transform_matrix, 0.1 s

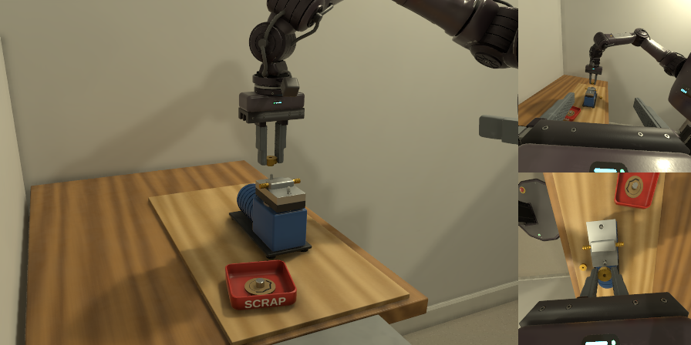R 567 -288 169, 0 0 -100, 100 -5 0, 23. L 513 173 334, -3 -99 -10, -100 2 7, 110. Base. Camera 963 470 434, -42 -85 -33, -90 44 1
right matrix: 0.047 0.999 -0.002 0.567 0.999 -0.047 -0.005 -0.288 -0.005 -0.002 -1.000 0.169; gripper: 0.023
left matrix: 0.070 -0.997 -0.032 0.513 -0.105 0.024 -0.994 0.173 0.992 0.073 -0.103 0.334; gripper: 0.110
base: 0.000 0.000 0.000

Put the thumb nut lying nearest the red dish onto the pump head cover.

right matrix: 0.048 0.999 -0.002 0.568 0.999 -0.048 -0.005 -0.288 -0.005 -0.002 -1.000 0.168; gripper: 0.014
left matrix: 0.070 -0.997 -0.032 0.512 -0.106 0.024 -0.994 0.173 0.992 0.073 -0.104 0.334
